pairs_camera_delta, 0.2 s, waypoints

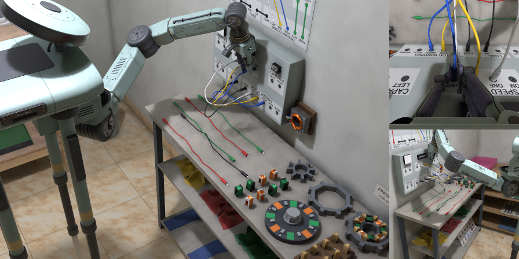R 201 -229 1805, 25 64 72, -54 -53 65, 10. Base. Camera 1223, 1 -78 -62

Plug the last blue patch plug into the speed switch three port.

position x=+10 y=-3 z=+4 rotation rx=+1.0 ry=+1.3 rz=-1.3 grip=-10 | base forward=+0 left=+0 turn_left=+0.0
